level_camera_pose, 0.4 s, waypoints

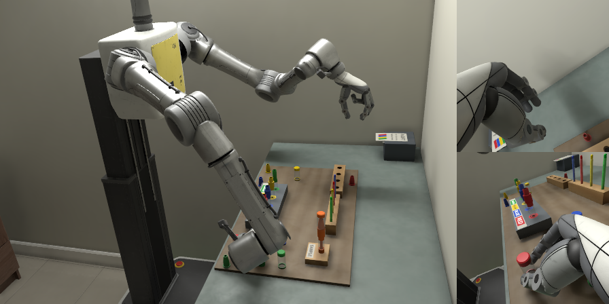R -46 759 1015, -50 65 57, 76 1 65, 8, tips 16 33 134, 17 67 136, 7 48 69, -11 45 61. L 370 536 1366, 0 100 0, -96 0 28, 30, tips 15 -28 134, 26 -73 135, 7 -74 135, -11 -44 71. Camera 793, -4 42 91, 100 10 0
R489690504450565557576501565008t500500500i500500500m500500500r500500500 L593634591500600500404500528030t500500500i500500500m500500500r500500500

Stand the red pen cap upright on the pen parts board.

R489690504450565557576501565012t499496500i499504500 L593634591500600500404500528029t500499500i500501500m500501500r500500499
